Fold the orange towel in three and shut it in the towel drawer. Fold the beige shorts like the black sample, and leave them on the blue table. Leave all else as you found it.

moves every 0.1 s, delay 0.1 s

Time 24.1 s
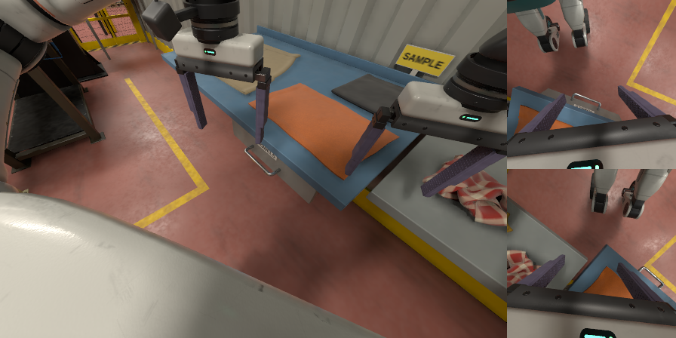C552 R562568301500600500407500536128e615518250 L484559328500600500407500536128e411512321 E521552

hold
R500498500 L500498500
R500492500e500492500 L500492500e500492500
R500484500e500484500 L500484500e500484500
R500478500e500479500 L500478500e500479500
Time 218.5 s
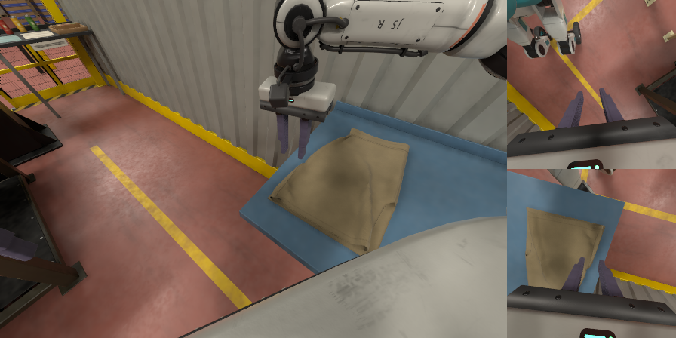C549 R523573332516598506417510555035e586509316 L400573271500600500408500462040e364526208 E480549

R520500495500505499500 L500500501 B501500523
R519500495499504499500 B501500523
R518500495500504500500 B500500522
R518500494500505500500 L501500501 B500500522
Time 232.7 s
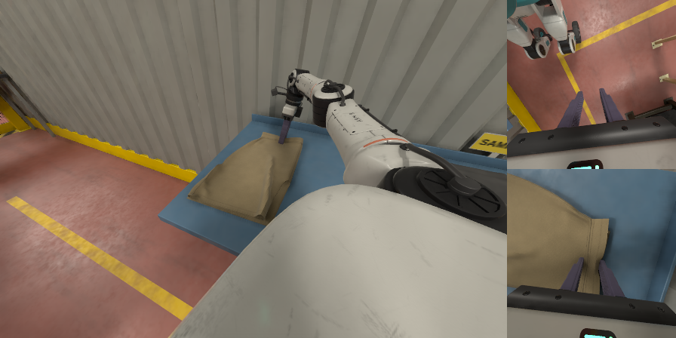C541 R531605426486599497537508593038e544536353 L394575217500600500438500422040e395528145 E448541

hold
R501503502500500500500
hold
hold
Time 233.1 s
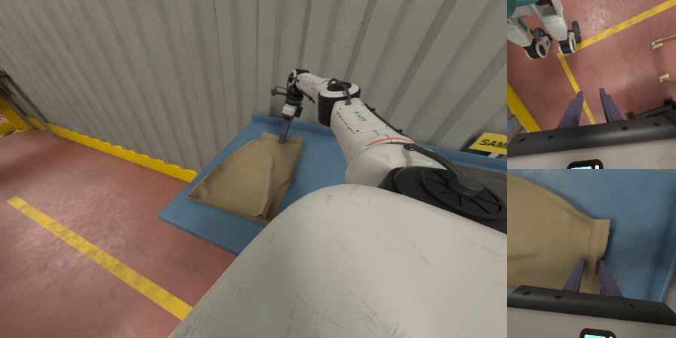C541 R531605426486599498537507593032e546536353 L394575217500600500438500422040e395528145 E448541

R501503501501499500490
R501503501501499500490
R501503502500500499490
hold
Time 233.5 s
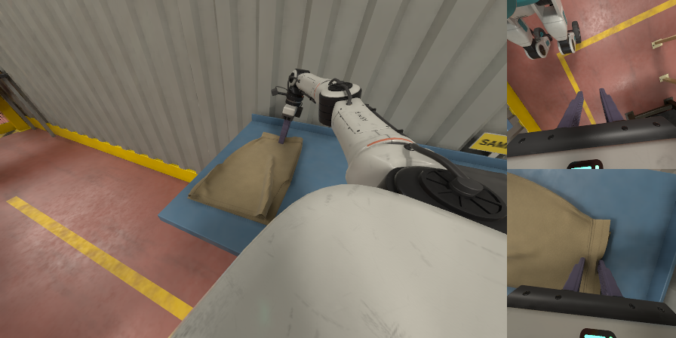C541 R531605426485599498536507593032e547535353 L394575217500600500438500422040e395528145 E448541

R501503501
R501503502501500500490
R502503502501500500490
R502504502500500500491
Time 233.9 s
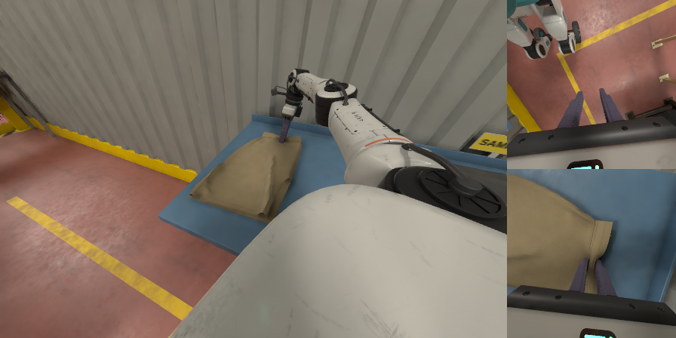C541 R531605426486599498536508593019e545536353 L394575217500600500438500422040e395528145 E448541

R501504501500500499492
R501504501500500499493
R501504501500500500494
R501504501500500500494
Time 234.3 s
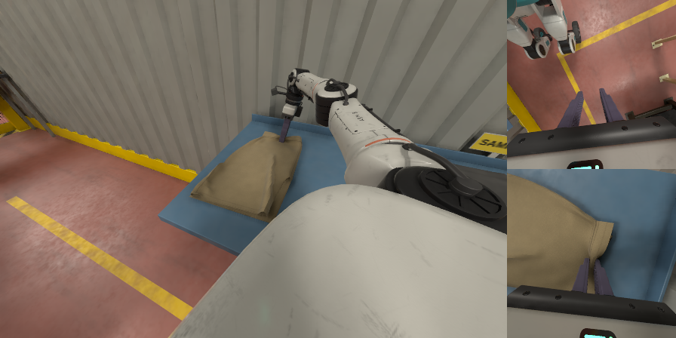C541 R531605426486599498536507593013e545536353 L394575217500600500438500422040e395528145 E448541

R501505501500500499494
hold
hold
R501498500501500499500
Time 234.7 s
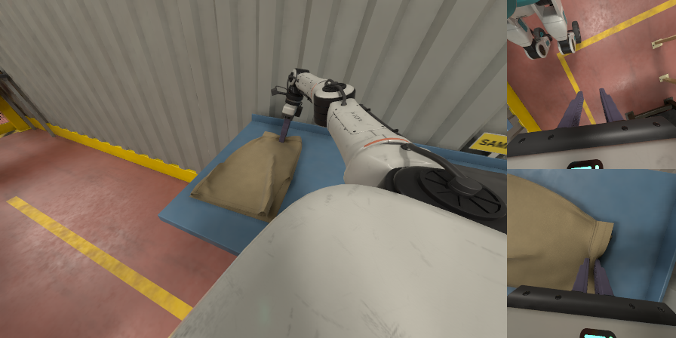C541 R531605426486599498536507593012e544536353 L394575217500600500438500422040e395528145 E448541

R501491499503500499500
R500486498504500499494
R499481497503500499494
R498478495504500498495
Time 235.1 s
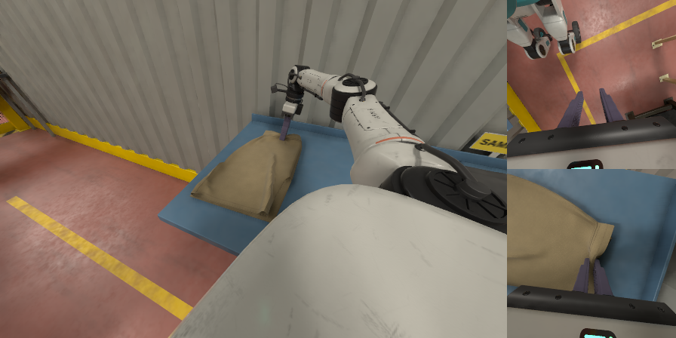C541 R531601425487599501536504593011e554532351 L394575217500600500438500422040e395528145 E448541

R497476493504500498500
R496474490504500498500
R495473487504500498500
R494473484504500497500
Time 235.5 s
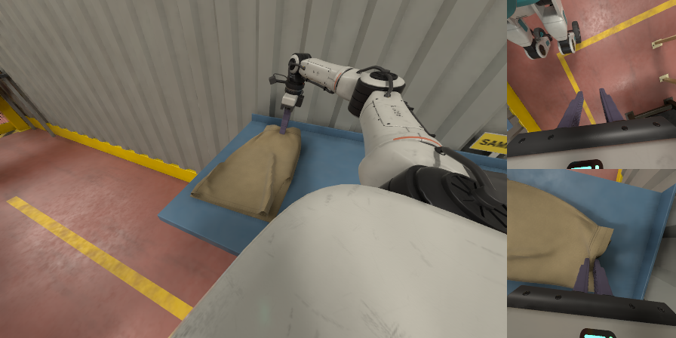C541 R529591422491599507536497593011e564529348 L394575217500600500438500422040e395528145 E448541

R493473481504500497500
R491473479504500498500
R491473478504500498500
R491474477504500497500
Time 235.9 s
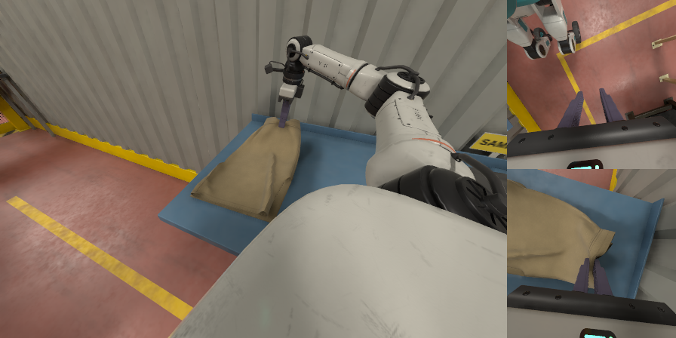C541 R526579414494599515536488592011e573529345 L394575217500600500438500422040e395528145 E448541

R491475477504500497500
R491475477504500497500
R491475477503500497500
R490475476503500497500
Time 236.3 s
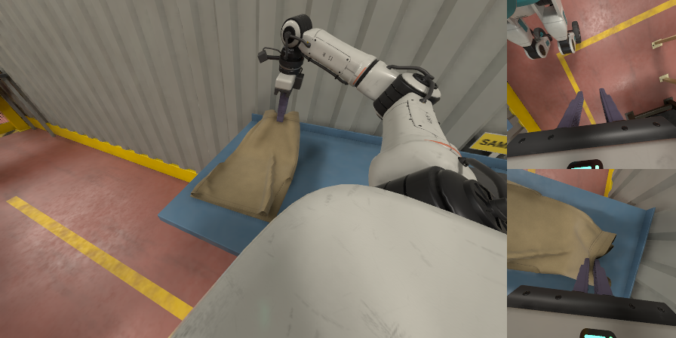C541 R522568404498597522536480591010e576529343 L394575217500600500438500422040e395528145 E448541

R490475475504500497500
R489476474504500497500
R489477472504500498500e496491501
R488480471503500498500e495489501
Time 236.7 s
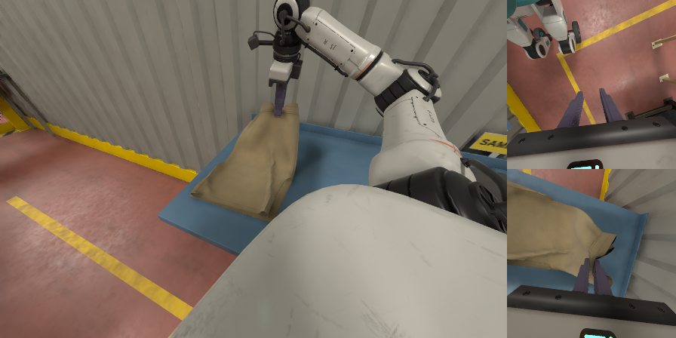C541 R518557393503596529535472590010e575527343 L394575217500600500438500422040e395528145 E448541

R488484470503500498500e495485500
R487488469503501497500e495481499
R486492467504501497500e496480498
R486497465504500498500e496483498
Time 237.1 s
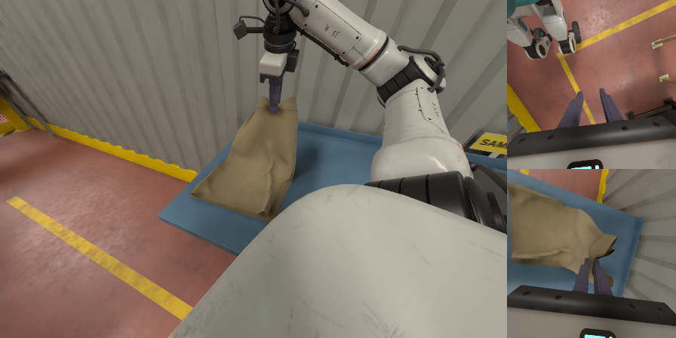C541 R512549380506594535534465587010e573521343 L394575217500600500438500422040e395528145 E448541

R487502465503500498500e494485499
R487508466503500498500e491486500
R487512468503500498500
R488515471503500498500
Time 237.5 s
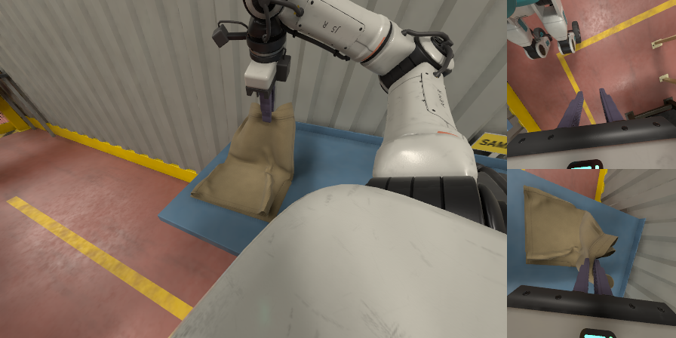C541 R506550365510591541533458585010e570514342 L394575217500600500438500422040e395528145 E448541

R489517474503500498500
R491516478502501498500
R493514482502501498500
R495510488
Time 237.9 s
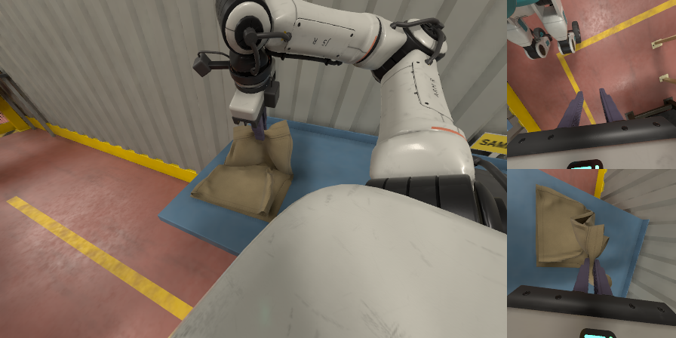C541 R502557354513588546532452582010e564509344 L394575217500600500438500422040e395528145 E448541

hold
hold
hold
hold
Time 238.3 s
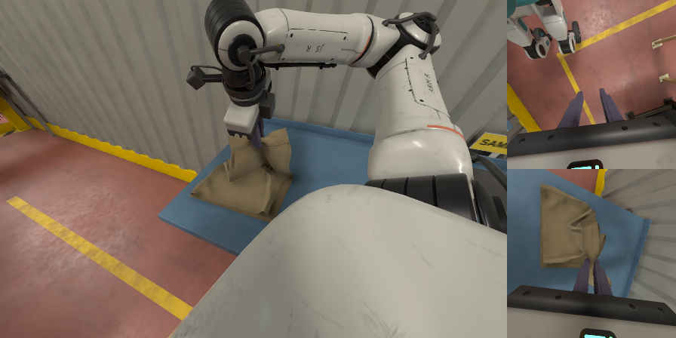C541 R501560350514587547532451581010e561508344 L394575217500600500438500422040e395528145 E448541

hold
hold
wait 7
R497503493501500500500
R493506487502500499500
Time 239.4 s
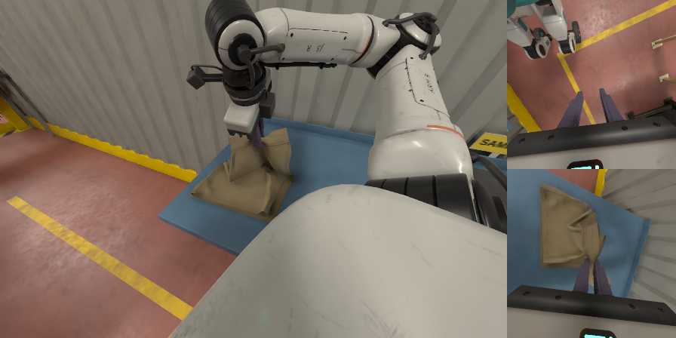C541 R501560351514587547532451581010e561508344 L394575217500600500438500422040e395528145 E448541

R490510482503500498500
R488514478503500498500e470481498
R488518477504501498500
R488521478503501498500
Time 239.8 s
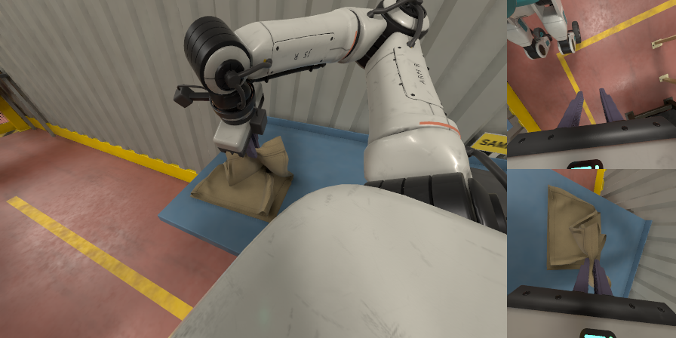C541 R497564343517585551531447579010e552502344 L394575217500600500438500422040e395528145 E448541

R489525479503500498500
R490526481503500498500
R491527482503501498500
R493528484503501498500
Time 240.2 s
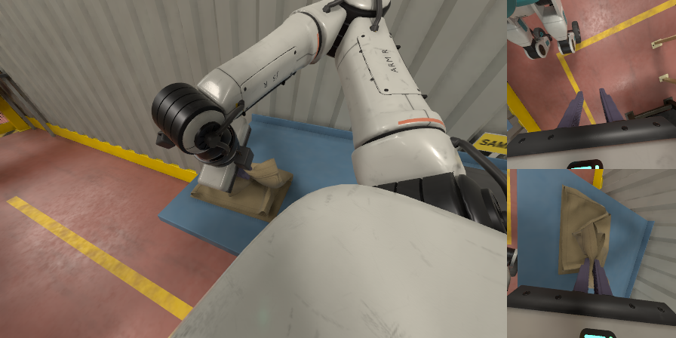C541 R492575334520581556529441575010e533497343 L394575217500600500438500422040e395528145 E448541

R495528487503500498500
R497525490502500499500e468507493
R498520492502500499500
R499516495
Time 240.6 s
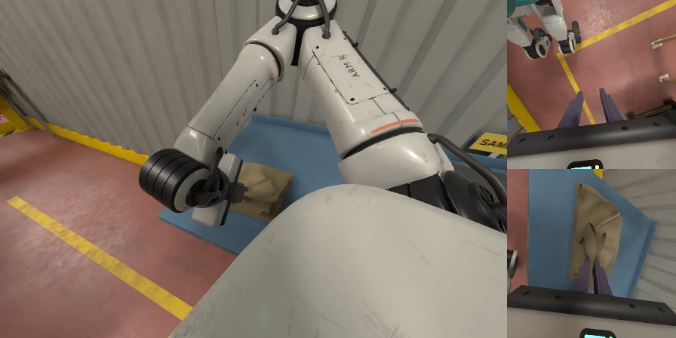C541 R489587328523577560528436572010e515500340 L394575217500600500438500422040e395528145 E448541

R500510497501500500500
R500503499
hold
hold
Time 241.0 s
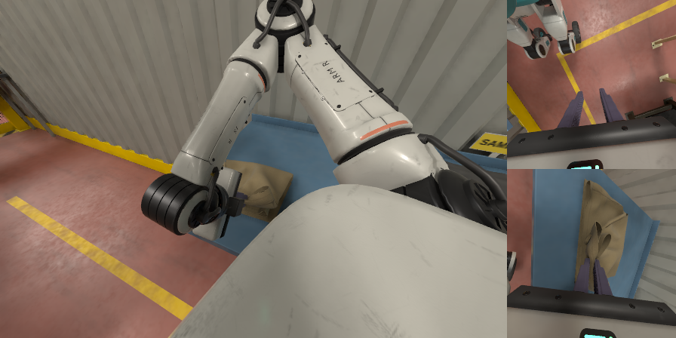C541 R489591327524575561528434570010e509502339 L394575217500600500438500422040e395528145 E448541

hold
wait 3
R499500500503500499500
R499500499507500497500
R498500499509500496500
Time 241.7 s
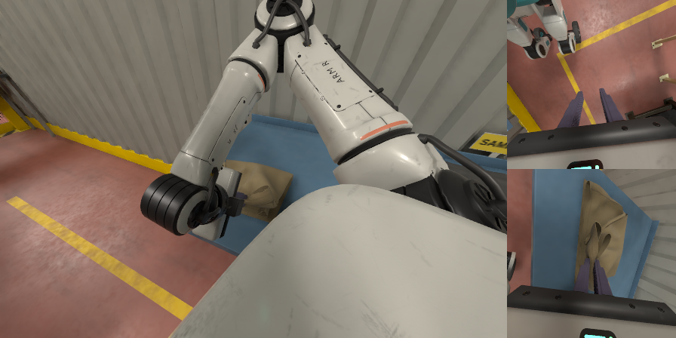C541 R489591327524574562527433569010e508502338 L394575217500600500438500422040e395528145 E448541

R498500499510500496500
R498500498511500496500e468499477
R498500498511500496500e467495471
R498499498511500496500
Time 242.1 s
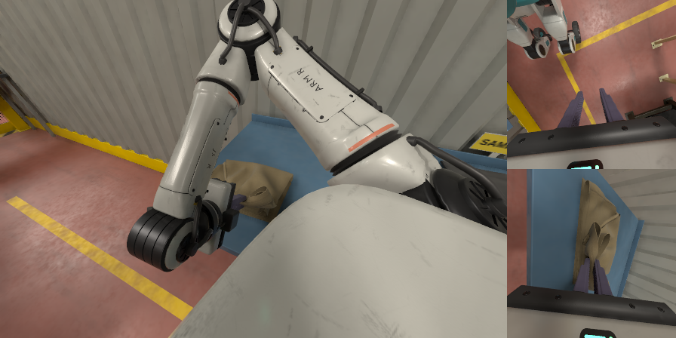C541 R488591326529562573523422558010e494503330 L394575217500600500438500422040e395528145 E448541

R498499498510500496500e473502472
R498500498510500496500e474500468
R498499498510500496500
R499499498509500496500
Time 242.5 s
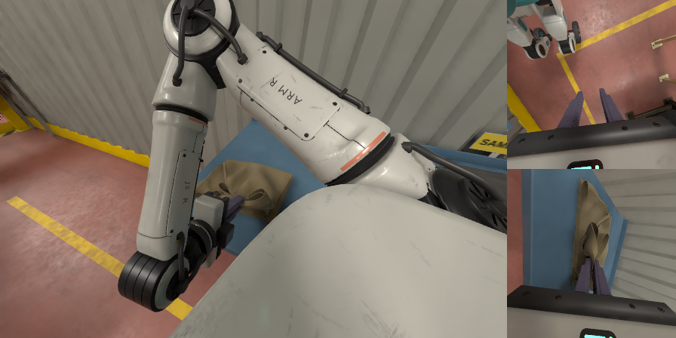C541 R487591325532547582517412544007e481503317 L394575217500600500438500422040e395528145 E448541

R499500499508500497500
R499500499
hold
hold
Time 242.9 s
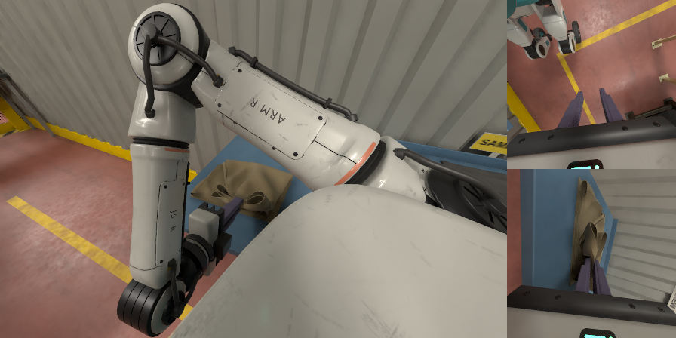C541 R487591325534536587513407534007e475507311 L394575217500600500438500422040e395528145 E448541

hold
R495497505501500500500
R490494511
R487496514
